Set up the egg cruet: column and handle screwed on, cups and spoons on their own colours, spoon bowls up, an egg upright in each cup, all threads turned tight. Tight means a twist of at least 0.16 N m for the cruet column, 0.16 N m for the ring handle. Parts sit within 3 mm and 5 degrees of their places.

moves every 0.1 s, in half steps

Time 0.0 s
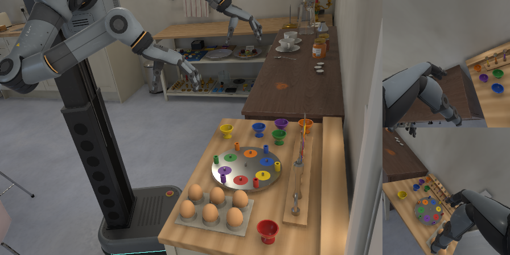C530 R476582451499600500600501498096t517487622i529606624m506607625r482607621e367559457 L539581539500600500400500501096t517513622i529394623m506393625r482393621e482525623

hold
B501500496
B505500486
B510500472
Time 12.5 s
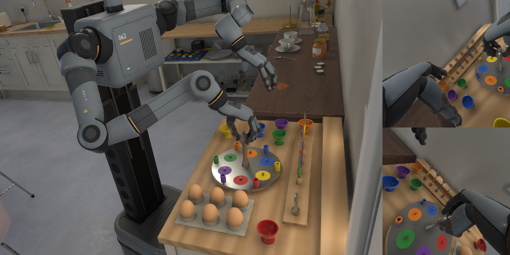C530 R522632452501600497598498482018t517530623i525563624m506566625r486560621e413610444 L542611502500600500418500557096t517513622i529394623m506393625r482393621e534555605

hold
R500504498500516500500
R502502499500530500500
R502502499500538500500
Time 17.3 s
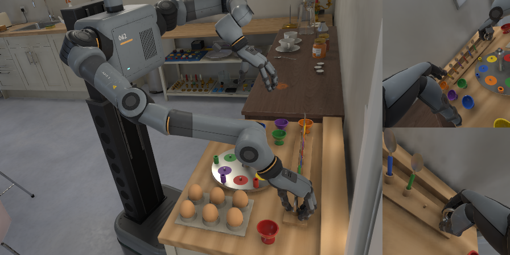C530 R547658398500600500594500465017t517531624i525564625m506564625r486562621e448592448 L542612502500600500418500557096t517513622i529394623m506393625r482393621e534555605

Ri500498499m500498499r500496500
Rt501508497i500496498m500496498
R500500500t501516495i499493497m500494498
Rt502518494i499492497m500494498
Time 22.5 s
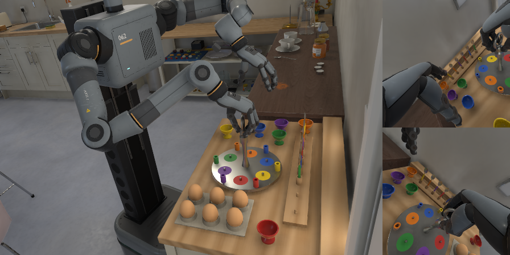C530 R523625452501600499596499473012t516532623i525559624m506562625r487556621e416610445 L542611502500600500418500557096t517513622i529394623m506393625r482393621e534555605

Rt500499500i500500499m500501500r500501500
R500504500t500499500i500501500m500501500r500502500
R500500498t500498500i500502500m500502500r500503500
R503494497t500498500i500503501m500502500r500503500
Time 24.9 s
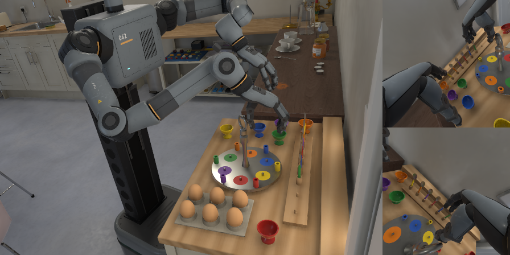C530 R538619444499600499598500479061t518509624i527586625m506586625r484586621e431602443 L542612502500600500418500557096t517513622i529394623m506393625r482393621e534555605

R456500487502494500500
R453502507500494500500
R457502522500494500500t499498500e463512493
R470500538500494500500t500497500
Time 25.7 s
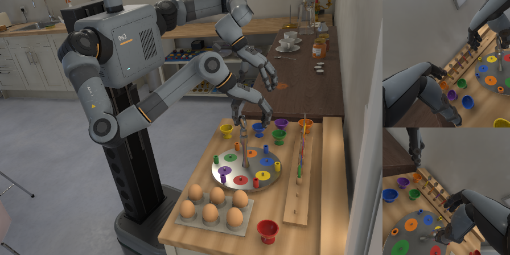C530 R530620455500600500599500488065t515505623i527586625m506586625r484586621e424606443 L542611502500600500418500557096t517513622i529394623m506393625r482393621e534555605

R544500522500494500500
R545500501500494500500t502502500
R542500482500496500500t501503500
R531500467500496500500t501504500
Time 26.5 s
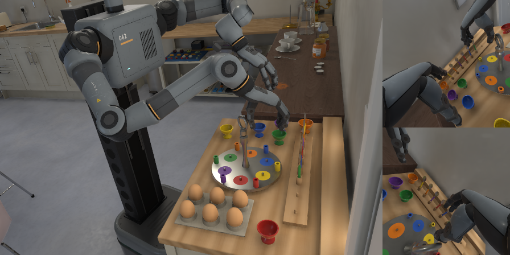C530 R538620446500600500600500497061t518509624i527586625m506586625r484586621e431601442 L542612502500600500418500557096t517513622i529394623m506393625r482393621e534555605

R455500482500494500500t498500500
R451502504500494500500t498499500
R456500520500494500500
R466500537502494500500t499497500
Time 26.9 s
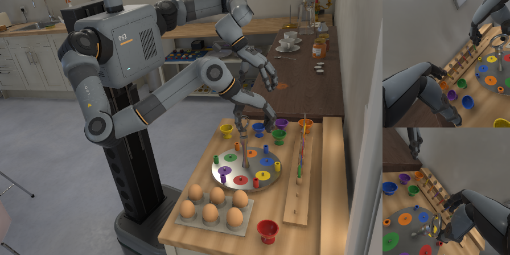C530 R529620447500600500600500501061t515509624i527586625m506586625r484586621e422603440 L542612502500600500418500557096t517513622i529394623m506393625r482393621e534555605

R480500545502494500500t500497500
R500502549500494502500
R519500548500494502500t502498500
R533498539500494500500
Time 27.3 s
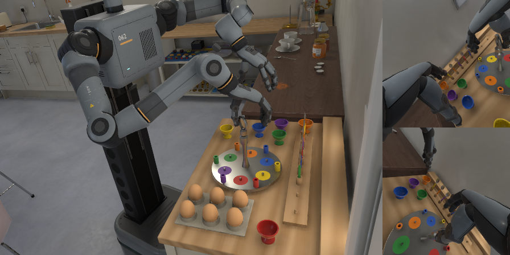C530 R530620457499600500600501506065t515505623i527586625m506586625r484586621e423605442 L542611502500600500418500557096t517513622i529394623m506393625r482393621e534555605

R543500525500494500500t503501500
R547500504500494500500
R543500486500494500500t501503501
R531500467500496498500t500503501
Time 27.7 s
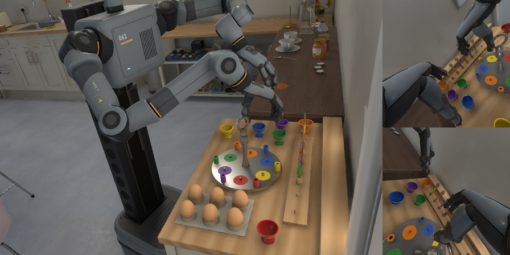C530 R539620457499600500599501510064t518506624i527586625m506586625r484586621e431602443 L542612502500600500418500557096t517513622i529394623m506393625r482393621e534555605

R519500457500496498500t499503500
R502500453500494500500
R484502457500494500500
R469500467500494500500t498500500
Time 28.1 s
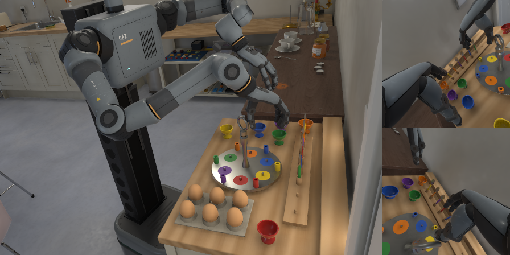C530 R538620448499600500599501514060t518509624i527586625m506586625r484586621e431600441 L542612502500600500418500557096t517513622i529394623m506393625r482393621e534555605

R457502481500494500500t498499500
R452500500500494500500t498498500
R452500517500494500500
R463500532500494500500t500497500
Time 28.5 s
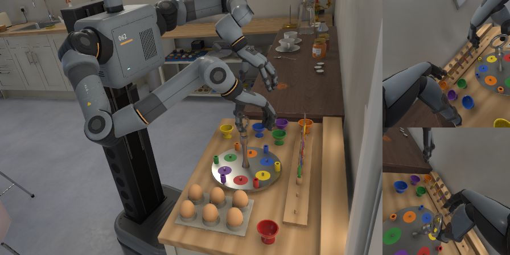C530 R529620449500600500598501518061t515509624i527586625m506586625r484586621e423602439 L542612502500600500418500557096t517513622i529394623m506393625r482393621e534555605

R477500544500494500500t501497500
R495500550500494500500
R514502549500494500500t502498500
R531500541500494500500
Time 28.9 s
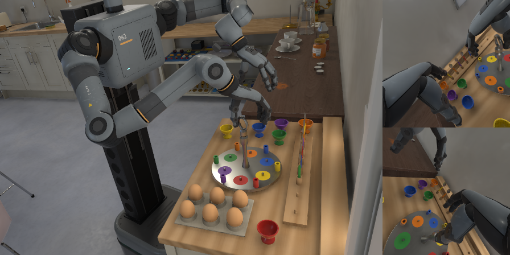C530 R529621458500600500597500523066t515504624i527586625m506586625r484586621e423604440 L542611502500600500418500557096t517513622i529394623m506393625r482393621e534555605

R541500527500494500500t503502500
R546500507500494500500
R546500491500494500500t501504500
R536500472500494500500t499504500
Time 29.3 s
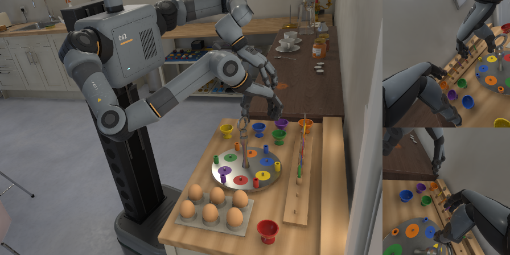C530 R538621460499600500596501528064t519506624i527586625m506586625r484586621e431601442 L542612502500600500418500557096t517513622i529394623m506393625r482393621e534555605

R521500458500494500500
R504500453500494498500
R490500456500494498500t497501500
R489502470
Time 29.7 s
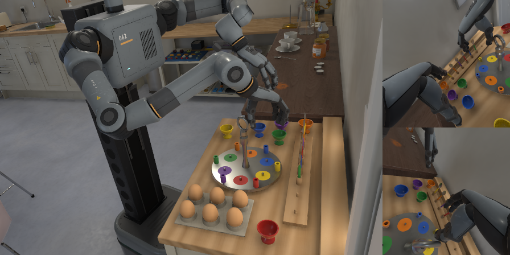C530 R539620452500600500595500531061t518509624i527586625m506586625r484586621e432598440 L542612502500600500418500557096t517513622i529394623m506393625r482393621e534555605

hold
R498500500t498498500
hold
Rt499497499
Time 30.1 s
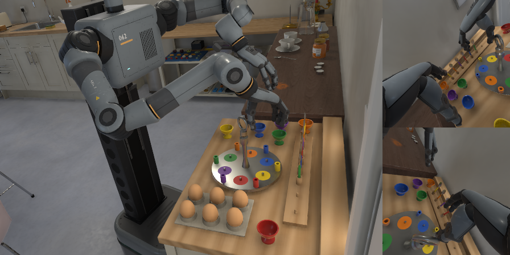C530 R539621450500600500595500531061t515509624i527586625m506586625r484586621e432598440 L542612502500600500418500557096t517513622i529394623m506393625r482393621e534555605

hold
R489500495t501497499
R470500488500496500500t501496500
R455500491500494500500
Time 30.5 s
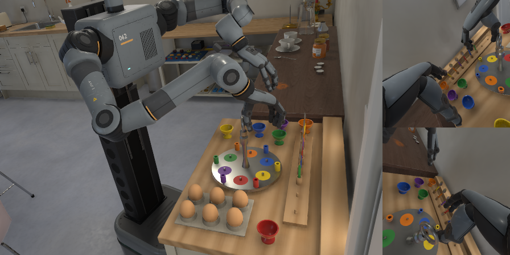C530 R536621449500600500595500533061t516509623i527586625m506586625r484586621e429599439 L542612502500600500418500557096t517513622i529394623m506393625r482393621e534555605

R450500504500494500500
R455500522500494500500t501497500
R468500537502494500500t502498500
R484500547502494500500
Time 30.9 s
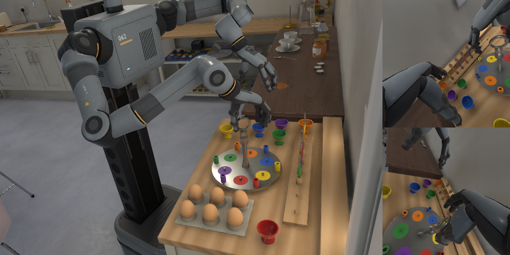C530 R526621453500600500593500537066t515504623i527586625m506586625r484586621e422601438 L542612502500600500418500557096t517513622i529394623m506393625r482393621e534555605

R501500552500494502500 L501500502
R519500548500494502500t503502501
R534500537500494500500
R543500519t502505501
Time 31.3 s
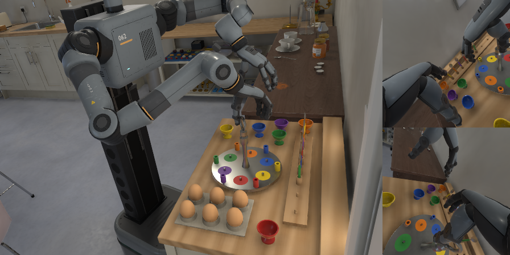C530 R530621462499600500591501541067t518503623i527586625m506586625r484586621e426602440 L542611502500600500418500557096t517513622i529394623m506393625r482393621e534555605

R548500500500496500500t500506501
R542500482500494500500
R531500467500494498500t497504500 L499500498
R515500456500494498500 L499500498
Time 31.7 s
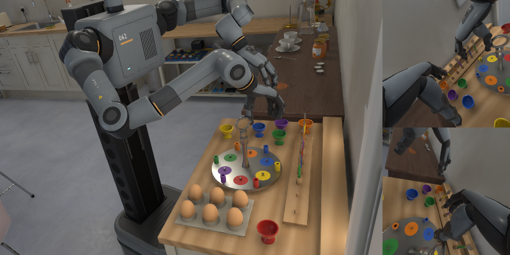C530 R539621459500600500589500545061t519509624i527586625m506586625r484586621e434598441 L542612502500600500418500557096t517513622i529394623m506393625r482393621e534555605

R498502452500494500500t496501499
R480500456500494500500t497499499
R467500467500494500500t497498499
R457502483500494500500t498496499
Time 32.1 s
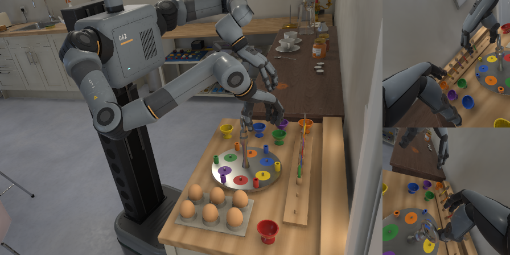C530 R535621450500600500587500549059t516511623i527586625m506586625r484586621e431597439 L542612502500600500418500557096t517513622i529394623m506393625r482393621e534555605

R450502502500494500500t499495500
R454500519500494500500
R464500534500494500500t502496500
R480500545500494500500
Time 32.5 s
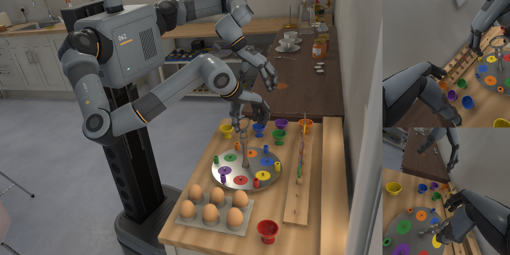C530 R526621455500600500585500553064t514506623i527586625m506586625r484586621e423600437 L542612502500600500418500558096t517513622i529394623m506393625r482393621e534555605

R495500550500494500500t503499500
R514500549502494500500t503501500 L501500502
R531500541500494500500t503503501
R541500525500494500500t502504501
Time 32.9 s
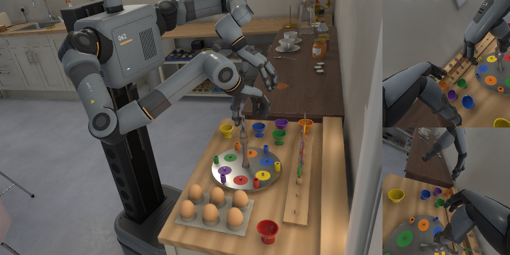C530 R529621464500600500582500557066t518504623i527586625m506586625r484586621e426600439 L542611502500600500418500557096t517513622i529394623m506393625r482393621e534555605

R546500506500494500500t501505501
R543500486500494500500
R533500469500494500500t499503500 L499500498
R519500457500494500500t498502500
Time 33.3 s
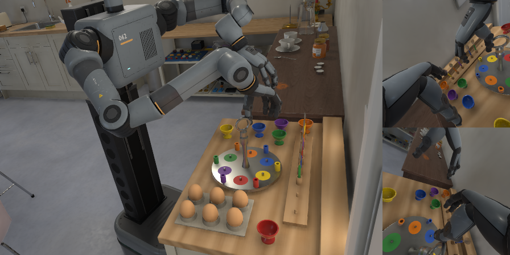C530 R538621461499600500580501560062t519508624i527586625m506586625r484586621e435597441 L542612502500600500418500557096t517513622i529394623m506393625r482393621e534555605

R502500451500494500500
R485500455500494500500t497500499
R468500465500494500500t497498499
R458500479500494498500
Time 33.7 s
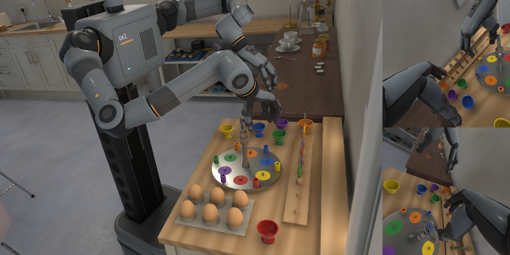C530 R535621453499600500577501563059t517511624i527586625m506586625r484586621e433595438 L542612502500600500418500557096t517513622i529394623m506393625r482393621e534555605

R456502495500496500500t499496500
R460502511t500496500
R470500519
R481500520t502507500i499494500m500494500r500495500
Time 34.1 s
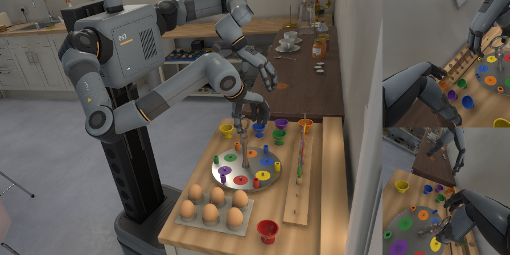C530 R526622454499600500576501565063t514507623i527586625m506586625r484586621e426598437 L542612502500600500418500557096t517513622i529394623m506393625r482393621e534555605

R489500520t502501500i499489500m500489500r501489500
R493500513i499488500m500488500r501489500
R495498505i499488500m500488500r501488499
R493498496i499488500m500487500r501487499
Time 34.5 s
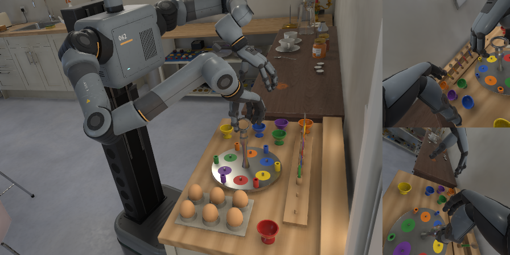C530 R525621456499600500576501565048t515507623i526572625m506572625r485573621e424599437 L542612502500600500418500557096t517513622i529394623m506393625r482393621e534555605

R492496492t502506501i500499500m500500499r500495500
R490496489t502519499i500495499m500498499r500498500
R489496487t502531495i499489496m500496497r500498500
R489498487t500501500i500497500m500498500
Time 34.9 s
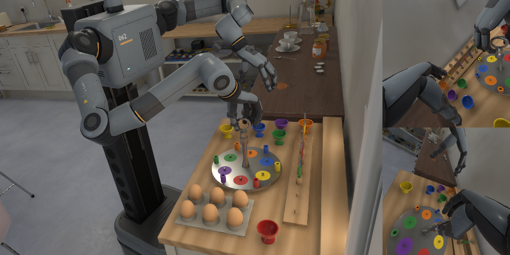C530 R523621453499600500576501565022t517527622i525562623m506567623r486567621e422598436 L542612502500600500418500557096t517513622i529394623m506393625r482393621e534555605

R494498492i500499501m500497501r500496500
R495498497t500498501i500504501m500502501
Rt501518497i500495499m500498500r500499500
R499500498500502500500t503532492i499488496m500494498r500496499
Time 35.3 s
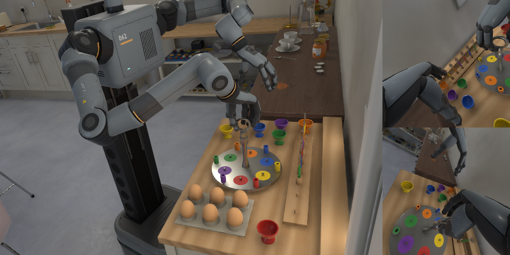C530 R522620453499600500576501565019t517529622i525562623m506566624r486565621e421598435 L542612502500600500418500557096t517513622i529394623m506393625r482393621e534555605

R499500498500506500500t503532489i499485495m500491497r500495498
R500500500500510500500t503523491i499487495m500491497
R499498504500518498500t501509497i500494499m500495499r500497499
R499498504500526498500t502504499i500495499r500499500
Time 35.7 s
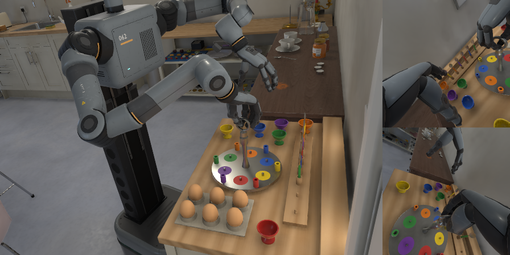C530 R522621452500600500583500556000t517545618i524554622m506560623r486563620e420599436 L542612502500600500418500557096t517513622i529394623m506393625r482393621e534555605

R501498504500532500500t501501501i500497500m500498500
R501498504500538500500t501499501i500499500m500498500r500500501
R501498502500540500500t501497502i500500501m500499501
R501498502498538500500t502496502i500501501
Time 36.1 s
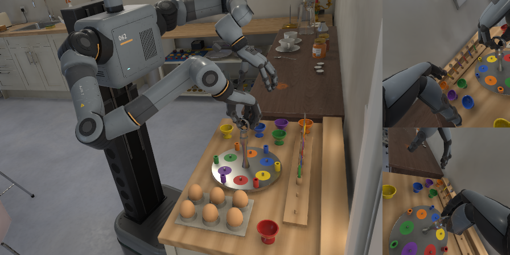C530 R522620453500600501595500532000t516540621i524554623m506560624r486565622e417602437 L542612502500600500418500557096t517513622i529394623m506393625r482393621e534555605

R501500502498538500500t502496502i500502501m500500501
R501500502500540500500t503496501i500503501
R500500500500540500500t503497501
R500500500498540500500t503497501i500502501
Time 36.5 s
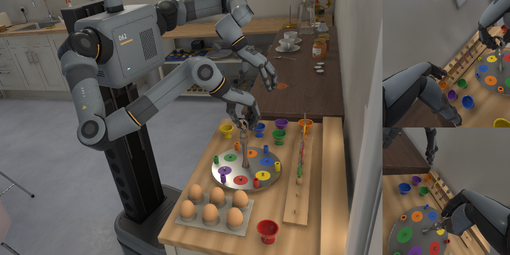C530 R523620453500600501600500508007t515535622i524557624m506561625r486565622e417605439 L542612502500600500418500557096t517513622i529394623m506393625r482393621e534555605

R500500500498540500500t502497501r500497499
R500502500500538500500
R500502502500538500500i500501500
R500502502498540501500
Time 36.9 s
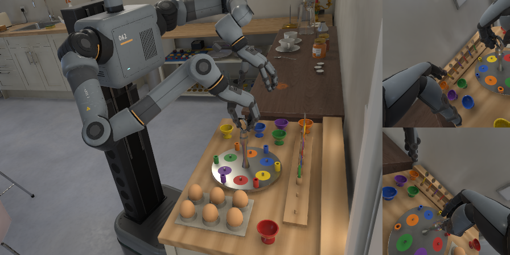C530 R523620453500600501597500476012t513533623i525558624m506563625r486564621e418608442 L542612502500600500418500557096t517513622i529394623m506393625r482393621e534555605

R498502500498540501500
R498500500500540500500t504499501
R498500500500540500500
R498502500500532502500
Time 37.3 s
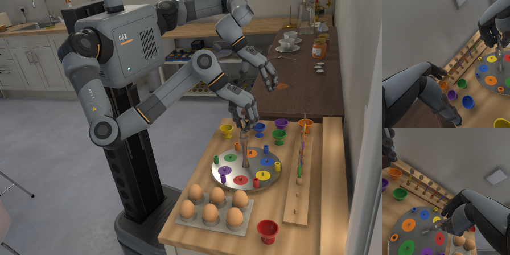C530 R524620452500600501587500450013t512532623i525559624m506563626r486563621e421610446 L542612502500600500418500557096t517513622i529394623m506393625r482393621e534555605

R498502501498516501500
hold
R498502501500502502500
hold
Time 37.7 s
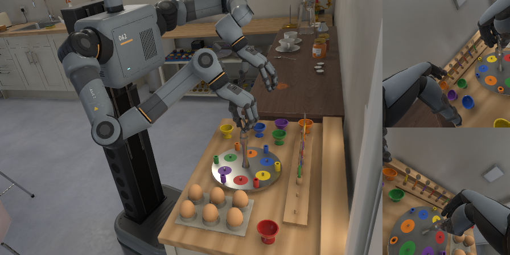C530 R524620452500600500585500447013t512532623i525559624m506563626r486563621e423610447 L542612502500600500418500557096t517513622i529394623m506393625r482393621e534555605

hold
R498500501500514500500
R498500500500522500500
R498502500500518502500
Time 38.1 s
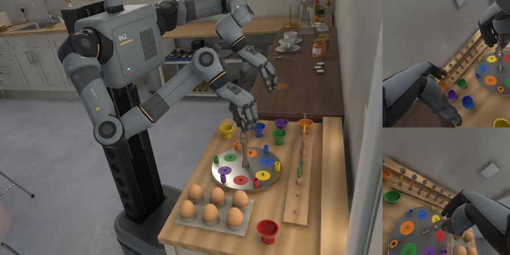C530 R524620452501600501579500439013t512531623i525559624m506563626r486563621e424610448 L542612502500600500418500557096t517513622i529394623m506393625r482393621e534555605

hold
hold
hold
Rt504499500i500503501m500497499
Rt502490502i501513503m500504501r500497499
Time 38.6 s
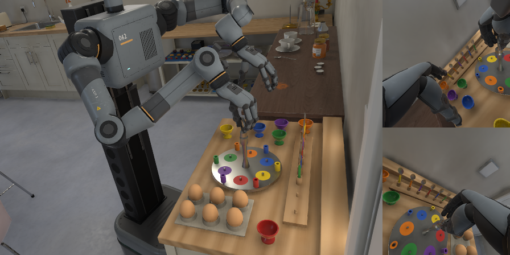C530 R524620452500600500579500438015t512531623i525560625m506564626r486563621e425610448 L542612502500600500418500557096t517513622i529394623m506393625r482393621e534555605

Rt501477502i502525503m500520502r501484485
Rt504465501i503535501m500534501r502474463
Rt504466497i503529498m500536498r501481456
Rt504477497i502520497r500493462
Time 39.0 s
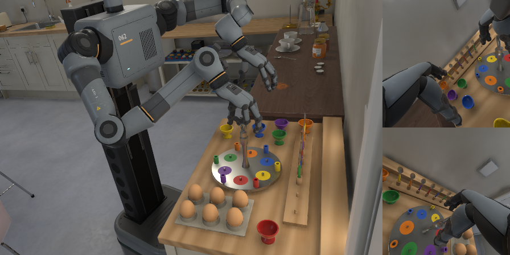C530 R523621452500600500578500438086t515495624i528595627m506598626r487539581e425610448 L542611502500600500418500557096t517513622i529394623m506393625r482393621e534555605

Rt502488497i501512496m500514497r500500482
Ri501510497r500499493
Rr500501496
hold
